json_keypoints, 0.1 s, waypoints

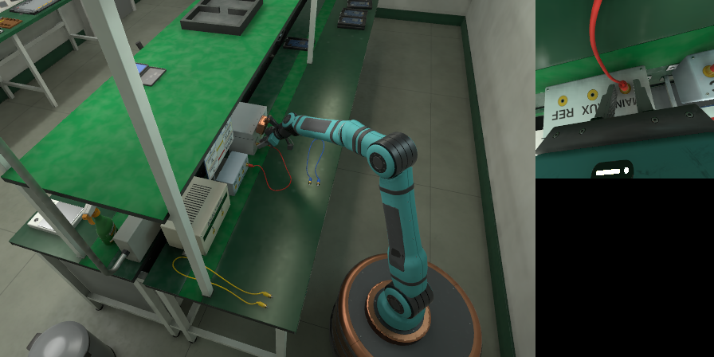R 545 -755 49, 65 -29 -70, 41 91 0, 30. Camera 628 471 1177, -6 -66 -75, -99 12 -3
{"arm": {"points": [466.4, -719.4, 132.3, 534.8, -777.3, 48.8, 555.1, -732.0, 48.7]}}

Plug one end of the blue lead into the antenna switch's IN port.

{"arm": {"points": [456.1, -717.8, 141.6, 525.0, -776.0, 58.6, 545.3, -730.7, 58.5]}}
